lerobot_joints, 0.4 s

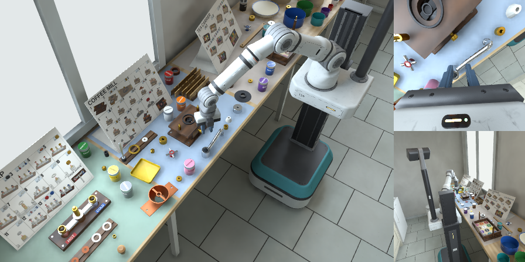R joints 28 52 75 0 53 99, 643 -303 115, 0 1 -100, -80 60 1, 27. Torso joints 595. Base. Camera 1508 260 1410, -50 -36 -78, -58 81 0
{"j1.pos": 27.5, "j2.pos": 52.2, "j3.pos": 74.6, "j4.pos": 0.3, "j5.pos": 53.4, "j6.pos": 98.9, "grip.pos": 25, "t1.pos": 595.0, "forward.pos": 0.0, "left.pos": 0.0, "turn_left.pos": 0.0}

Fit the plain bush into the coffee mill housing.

{"j1.pos": 28.2, "j2.pos": 52.7, "j3.pos": 72.7, "j4.pos": 0.2, "j5.pos": 54.9, "j6.pos": 82.0, "grip.pos": 25, "t1.pos": 595.0, "forward.pos": -0.1, "left.pos": 0.0, "turn_left.pos": 0.0}
